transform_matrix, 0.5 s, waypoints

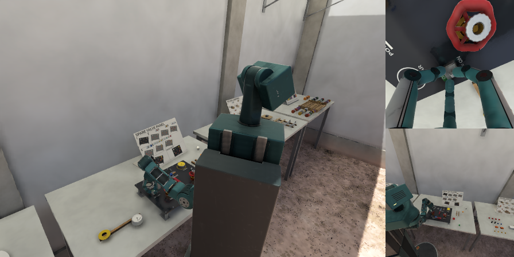R 212 466 83, 0 0 -100, -99 -12 0, 19, tips 0 -18 151, 13 7 149, -18 10 152. Base. Camera -569 -42 899, 85 32 -42, 36 -93 4
matrix: 0.118 -0.993 -0.004 0.212 -0.993 -0.118 0.002 0.466 -0.002 0.004 -1.000 0.083; gripper: 0.019; thumb: 0.000 -0.018 0.151; index: 0.013 0.007 0.149; middle: -0.018 0.010 0.152
base: 0.000 0.000 0.000

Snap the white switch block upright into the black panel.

matrix: 0.179 -0.984 -0.006 0.184 -0.984 -0.179 -0.004 0.467 0.003 0.006 -1.000 0.117; gripper: 0.068; thumb: 0.000 -0.043 0.153; index: 0.039 0.023 0.152; middle: -0.037 0.022 0.153
